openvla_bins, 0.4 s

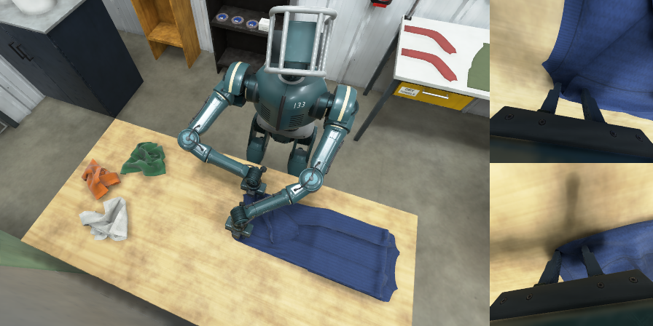R 43 154 1185, 3 48 88, 94 29 -19, 39. L -27 325 1096, -3 58 81, 93 31 -19, 38. Base. Camera 1936, -3 -47 -88

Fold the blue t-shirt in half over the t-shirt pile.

128 128 128 128 128 128 75 128 128 128 129 128 128 77 128 128 128
